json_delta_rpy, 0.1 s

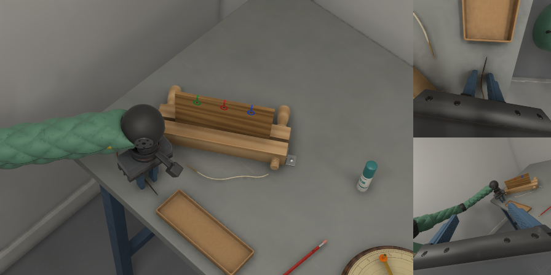R 614 -167 1209, 22 96 -18, 89 -27 -37, 110. L 816 338 832, 0 0 -100, -100 5 0, 22. Camera 386 -317 2165, 38 41 -83, 77 -64 3

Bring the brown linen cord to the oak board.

{"right": {"position": {"x": -0.4, "y": 0.0, "z": 0.2}}, "left": {"position": {"x": -0.1, "y": 0.0, "z": 0.0}, "rotation": {"roll": 0.1, "pitch": -0.2, "yaw": 0.0}}}
